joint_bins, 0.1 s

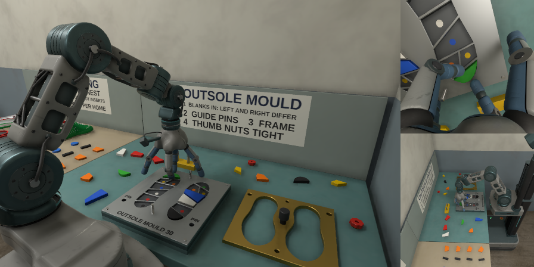R joints -83 94 27 98 0 55 -32, 477 89 48, 0 0 -100, 93 37 0, 22, tips 0 -20 156, 97 0 156, 0 21 156, -98 0 155. Torso joints 516. Base. Camera -133 -315 450, 84 42 -34, 44 -90 0

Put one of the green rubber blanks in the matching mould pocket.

128 128 128 128 128 128 128 39 128 127 128 136 128 124 128 128 128 121 128 125 128 128 128 128
